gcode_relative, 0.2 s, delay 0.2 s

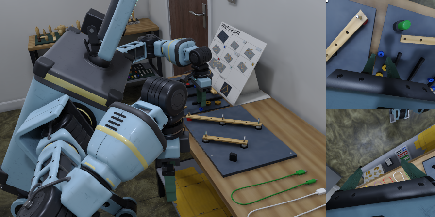R 349 -384 231, 0 -1 -100, 0 100 -1, 110. L 463 332 44, 0 0 -100, -33 94 0, 31. Base. Camera 386 -996 744, -6 88 -48, 100 3 -8

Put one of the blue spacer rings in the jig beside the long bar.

T2 G91 G1 X0.0 Y-0.2 Z-9.1
